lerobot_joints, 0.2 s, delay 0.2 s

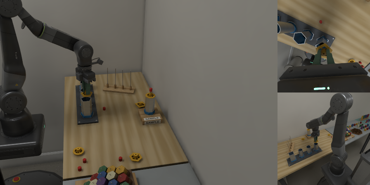R joints -19 15 106 0 59 -11, 407 52 967, 0 0 -100, 51 -86 0, 17. Torso joints 410. Base. Camera 391 -1177 1672, 20 84 -50, 98 -21 4
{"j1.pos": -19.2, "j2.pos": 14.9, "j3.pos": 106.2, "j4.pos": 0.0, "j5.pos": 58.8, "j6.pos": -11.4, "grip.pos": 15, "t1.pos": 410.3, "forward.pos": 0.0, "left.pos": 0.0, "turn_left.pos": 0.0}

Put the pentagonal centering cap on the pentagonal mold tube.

{"j1.pos": -20.6, "j2.pos": 15.5, "j3.pos": 107.6, "j4.pos": 0.1, "j5.pos": 57.1, "j6.pos": -10.8, "grip.pos": 6, "t1.pos": 410.3, "forward.pos": 0.0, "left.pos": 0.0, "turn_left.pos": 0.0}
